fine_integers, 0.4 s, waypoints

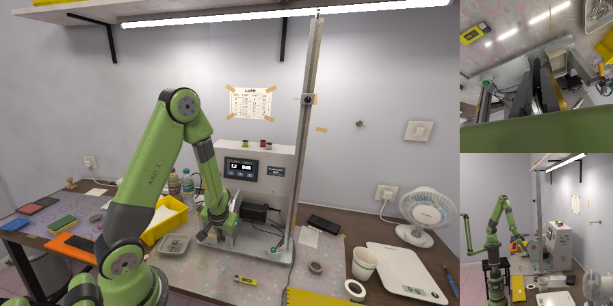R 300 126 136, 24 35 -91, -63 76 13, 16. Camera 45 -399 666, 45 82 -36, 88 -48 0
30016,12580,13562,-9046,26206,3633,1608

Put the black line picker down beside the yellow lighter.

29478,12009,13827,-11518,25729,3180,0
